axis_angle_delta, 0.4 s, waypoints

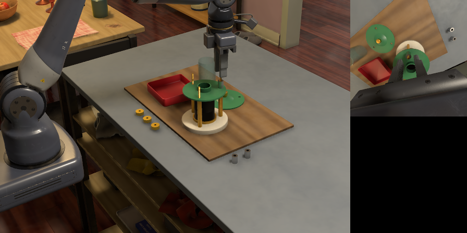R 579 -151 176, -1 -1 -100, -28 -96 1, 28. Base. Camera -214 -1224 842, 44 73 -52, 85 -53 -4

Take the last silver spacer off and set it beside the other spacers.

position: 0.0 0.0 -3.7; rotation: 0.66 -0.41 0.63 0.8
base: 0.0 0.0 0.0
